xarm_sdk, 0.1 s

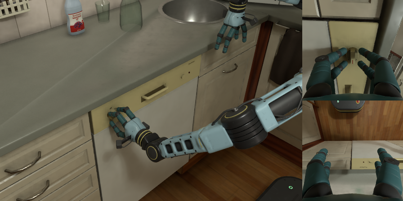R 505 57 961, 0 0 -100, 0 100 0, 112, tips 19 -66 131, 19 66 131, -19 66 131, -19 -66 131. L 615 556 797, 100 0 0, 0 2 100, 26, tips 19 21 131, 19 -21 131, -19 -21 131, -19 21 131. Camera -98 1067 1524, 58 -55 -60, -69 -73 1
right.set_servo_cartesian([505.4, 56.7, 960.6, -179.8, 0.0, 180.0])
right.set_gripper_position(850)
right.move_thumb(18.6, -65.8, 131.2)
right.move_index(18.6, 65.7, 131.2)
right.move_middle(-18.6, 65.7, 131.2)
right.move_ring(-18.6, -65.7, 131.2)
left.set_servo_cartesian([615.2, 556.4, 797.0, 90.1, 1.3, 90.1])
left.set_gripper_position(197)
left.move_thumb(18.8, 21.1, 131.0)
left.move_index(18.6, -20.9, 131.4)
left.move_middle(-18.6, -20.5, 131.3)
left.move_ring(-18.6, 20.7, 131.4)

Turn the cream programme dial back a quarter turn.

right.set_servo_cartesian([505.5, 57.0, 960.6, -179.9, 0.1, 180.0])
left.set_servo_cartesian([614.0, 556.2, 797.0, 90.0, 1.3, 90.1])
left.set_gripper_position(204)
left.move_thumb(18.9, 21.3, 131.1)
left.move_index(18.6, -22.3, 131.4)
left.move_middle(-18.6, -21.7, 131.2)
left.move_ring(-18.6, 21.9, 131.3)
